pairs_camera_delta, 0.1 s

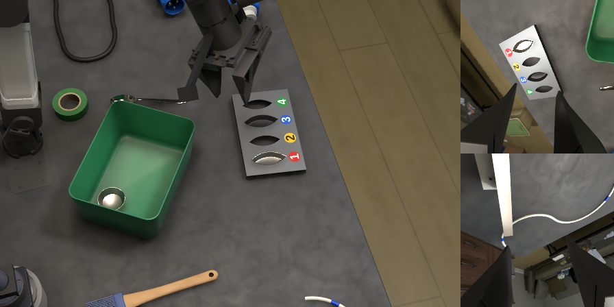R 73 339 933, 45 35 82, 4 -93 37, 75. L 0 -96 1186, 33 55 77, -83 -23 51, 54. Camera 1081, 3 -54 -84

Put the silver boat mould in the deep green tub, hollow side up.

L: position x=+22 y=+20 z=+1 rotation rx=+4.6 ry=+5.4 rz=+10.5 grip=-10
